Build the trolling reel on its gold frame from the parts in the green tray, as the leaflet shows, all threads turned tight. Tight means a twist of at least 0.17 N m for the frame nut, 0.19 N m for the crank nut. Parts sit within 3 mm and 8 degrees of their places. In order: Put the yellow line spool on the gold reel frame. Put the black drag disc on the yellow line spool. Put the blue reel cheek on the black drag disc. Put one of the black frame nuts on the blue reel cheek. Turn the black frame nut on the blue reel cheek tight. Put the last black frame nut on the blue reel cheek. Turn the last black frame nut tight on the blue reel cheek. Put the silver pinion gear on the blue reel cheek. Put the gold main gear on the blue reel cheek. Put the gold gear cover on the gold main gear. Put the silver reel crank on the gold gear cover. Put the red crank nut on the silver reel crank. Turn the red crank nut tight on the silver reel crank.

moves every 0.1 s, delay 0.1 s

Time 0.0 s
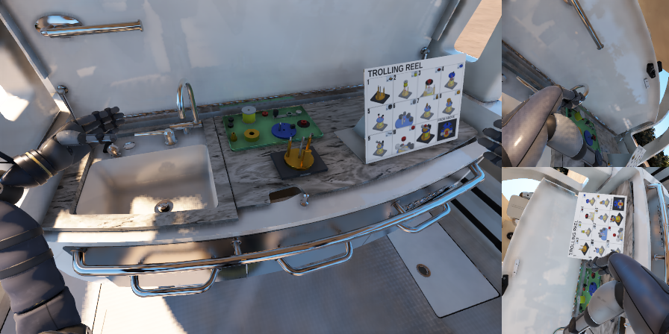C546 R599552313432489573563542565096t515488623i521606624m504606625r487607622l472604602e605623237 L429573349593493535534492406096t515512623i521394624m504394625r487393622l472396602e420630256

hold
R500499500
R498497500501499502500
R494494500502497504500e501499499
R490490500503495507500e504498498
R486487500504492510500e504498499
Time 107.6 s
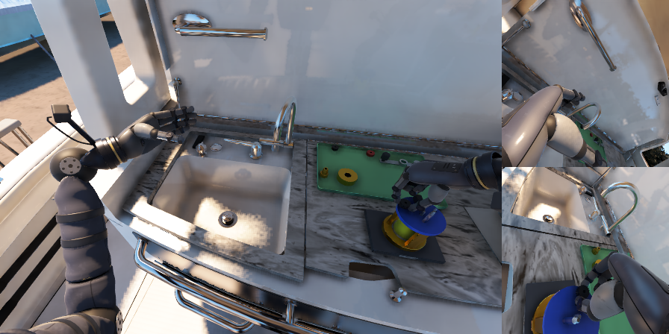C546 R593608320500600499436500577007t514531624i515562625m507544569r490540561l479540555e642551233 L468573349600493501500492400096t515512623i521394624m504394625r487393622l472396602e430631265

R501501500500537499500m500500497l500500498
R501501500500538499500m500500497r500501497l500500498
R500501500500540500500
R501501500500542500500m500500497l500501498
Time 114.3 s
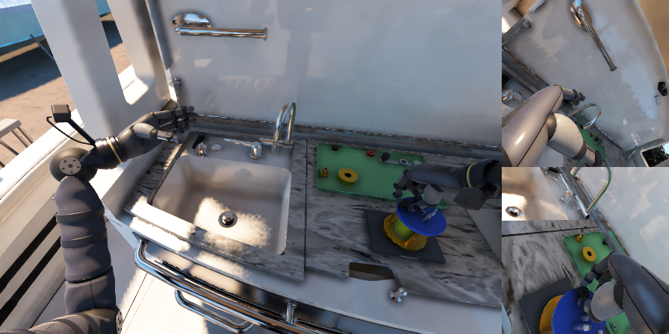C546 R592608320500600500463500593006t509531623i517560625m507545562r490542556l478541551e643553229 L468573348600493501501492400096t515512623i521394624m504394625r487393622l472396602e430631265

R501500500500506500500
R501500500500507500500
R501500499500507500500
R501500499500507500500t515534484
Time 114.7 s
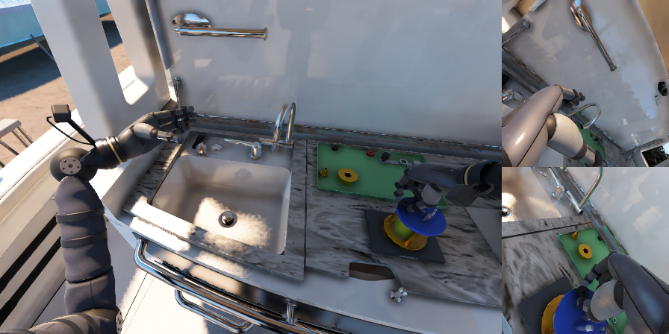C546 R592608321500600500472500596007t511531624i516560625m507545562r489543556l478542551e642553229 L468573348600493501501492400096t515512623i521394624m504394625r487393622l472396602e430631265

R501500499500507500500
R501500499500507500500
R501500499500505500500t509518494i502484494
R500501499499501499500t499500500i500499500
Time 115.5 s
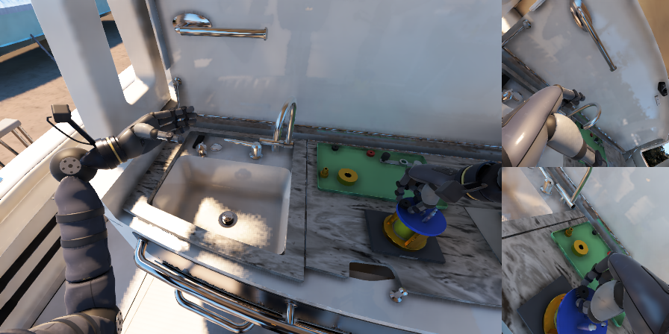C546 R593608321500600500480500598010t511529624i516563626m507545562r489543556l478542551e643553230 L468573348600493501501492400096t515512623i521394624m504394625r487393622l472396602e430631265

Rt503496501i499505500m500499506r501496503l501498505
Rt503496501i499503500r500499505l500499503
R499500500t504497501m500500506r500499503l501499505
Rt503504501i500496500m499500507r500500507l501499505
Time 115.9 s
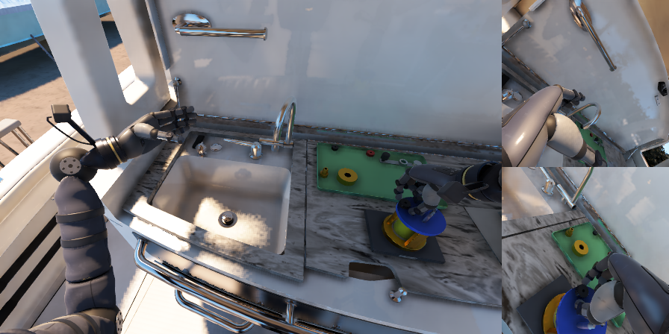C546 R593608320500600500479500598015t513526624i515568625m507544567r490540559l478540554e642553230 L468573348600493501501492400096t515512623i521394624m504394625r487393622l472396602e430631265

R499501500t501505500i500495500
Ri500495500
Rt500506500i500495500m500500501
Ri500500499
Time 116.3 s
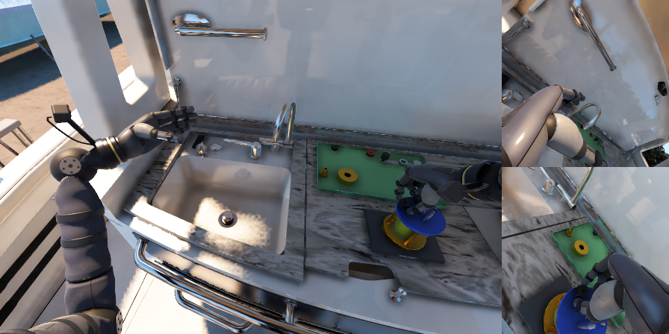C546 R593608320500600500479500598011t515528624i515565626m506544574r490540566l479539559e642553230 L468573349600493501501492400096t515512623i521394624m504394625r487393622l472396602e430631265

Rt500505500i500501500
Rt500502499i500498499
Rt502514496i502485496m500500499r500500499l500500499
Rt503526490i505472489m500500497r500500497l500500497
Rt505535484i507465483
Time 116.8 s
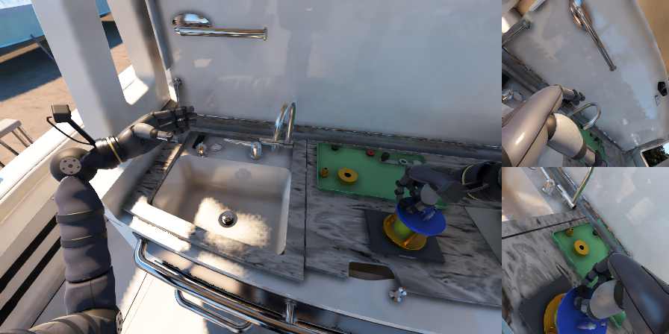C546 R592608320500600500479500598008t515531624i515564625m506544574r490540566l479539559e642553230 L468573349600493501501492400096t515512623i521394624m504394625r487393622l472396602e430631265

R500501500500502500500i506467484m500500497r500500497
R501501500500506500500m500500497r500500497l501501498
R501501501501511500500t504533485i506468484m500500497l501501498e499496502
R501501501501515500500m500500497r500500497l501501498
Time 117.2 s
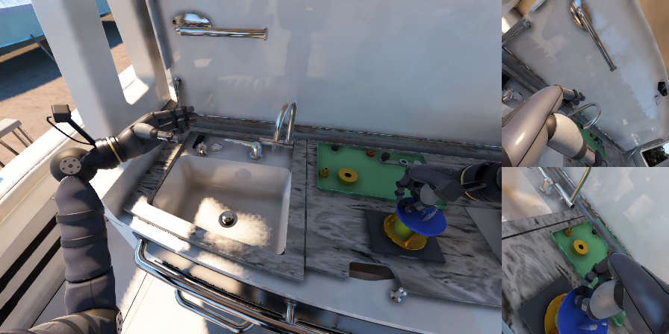C546 R592608320500600500486500599006t515532624i517561625m506544570r490540561l479540556e642552231 L468573349600493501501492400096t515512623i521394624m504394625r487393622l472396602e430631265

R501501501500515500500m500500497l500500498
R501501501500514500500m500500497r500501497l500500498
R502501501500511500500t509533485m500500497l500500498
R503501500500508500500
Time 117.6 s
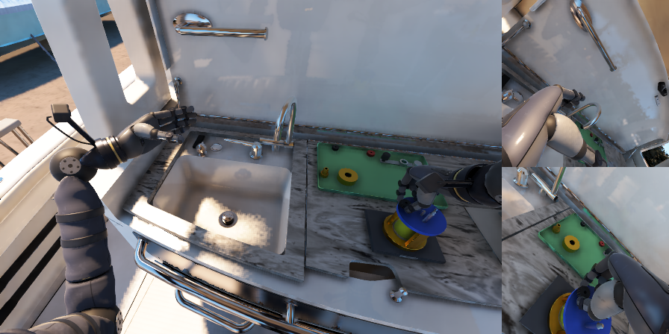C546 R592608320500600500505500600005t510532624i517561625m506544566r490540559l479540553e642551233 L468573349600493501501492400096t515512623i521394624m504394625r487393622l472396602e430631265

R503501500500507499500t511534485m500501498r499501498l500501498
R502501500500506499500
R501501500500506500500
R501501500500506500500t511534484m500500499r500502499l500501500
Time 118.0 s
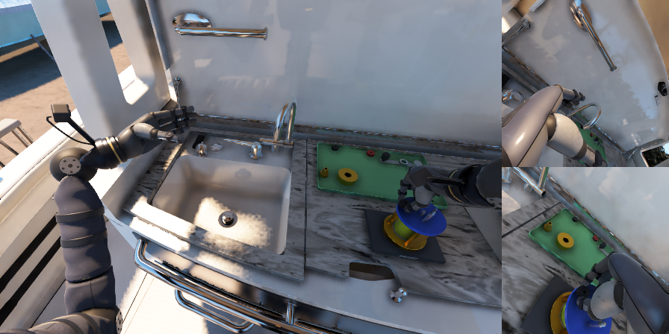C546 R592608321500600500516500599006t511532624i517561625m506545564r490542556l478541551e642551235 L468573348600493501501492400096t515512623i521394624m504394625r487393622l472396602e430631265

R501501500499505500500
R501501500499505500500
R501501500500506500500t512534484i505469485
R500501499500506500500
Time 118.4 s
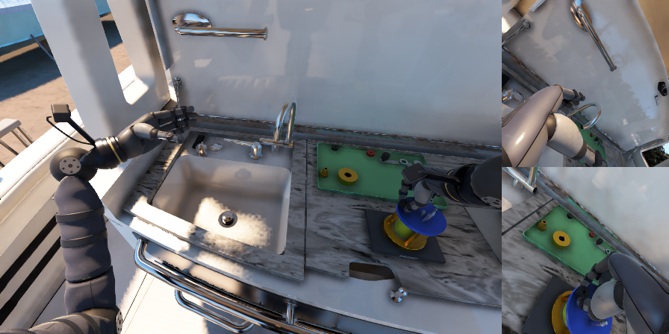C546 R592608321500600500524500597006t511532624i517561625m506545563r490543556l478542551e641550237 L468573348600493501501492400096t515512623i521394624m504394625r487393622l472396602e430631265

R500501499500506500500t513534484
R501501500500506500500
R501501500500506500500t515534484
R501501500500506500500
